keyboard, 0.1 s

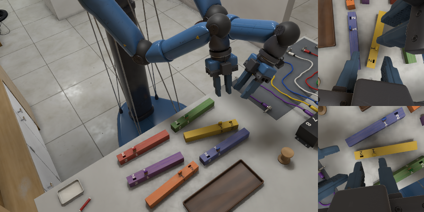R 157 671 631, 9 94 -34, -97 1 -24, 27. L 220 675 629, -54 81 -25, -30 9 95, 39. Camera 1688, -8 75 65, 99 10 0

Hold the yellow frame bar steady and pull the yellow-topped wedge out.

R> f10 L> f10
